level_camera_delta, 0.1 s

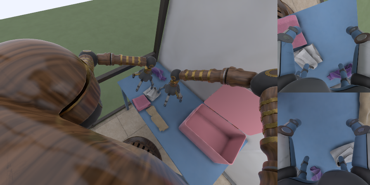R 283 807 456, 7 100 -4, -86 8 50, 190, tips 0 -105 179, 105 0 179, 0 105 179, -105 0 179. L 35 775 595, -18 98 10, -85 -21 49, 190, tips 0 105 179, 105 0 179, 0 -105 179, -105 0 179. Base. Head 35 58. Camera 1683, 0 85 53, 100 0 0

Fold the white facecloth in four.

R502505501500500500501t500500500i500500500m500500500r500500500 L504503497500500500499t500501500i500500500m500500500r500500500 B500500500 E499500
